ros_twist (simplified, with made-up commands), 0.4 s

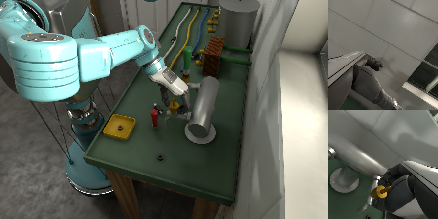R 457 -263 196, -1 0 -100, 87 -49 -1, 32, tips 14 23 124, 24 69 125, 6 71 126. L 486 -3 551, 36 -86 -35, -92 -38 -1, 96, tips 15 12 123, 21 -106 124, 4 -106 125. Base. Camera 453 -746 704, -4 68 -74, 100 4 -2

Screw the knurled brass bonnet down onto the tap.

right_twist: {linear: {x: -0.001, y: 0.000, z: -0.001}, angular: {x: 0.00, y: 0.00, z: 1.88}}
right_gripper: {position: 0.033}
right_thumb: {thumb_x: 0.000, thumb_y: 0.000, thumb_z: 0.000}
right_index: {index_x: 0.000, index_y: 0.004, index_z: 0.000}
right_middle: {middle_x: 0.000, middle_y: 0.000, middle_z: 0.000}
left_twist: {linear: {x: 0.000, y: 0.000, z: 0.000}, angular: {x: 0.00, y: 0.00, z: 0.00}}
left_gripper: {position: 0.096}
left_thumb: {thumb_x: 0.000, thumb_y: 0.000, thumb_z: 0.000}
left_index: {index_x: 0.000, index_y: 0.000, index_z: 0.000}
left_middle: {middle_x: 0.000, middle_y: 0.000, middle_z: 0.000}
cmd_vel: {linear: {x: 0.000, y: 0.000}, angular: {z: 0.000}}
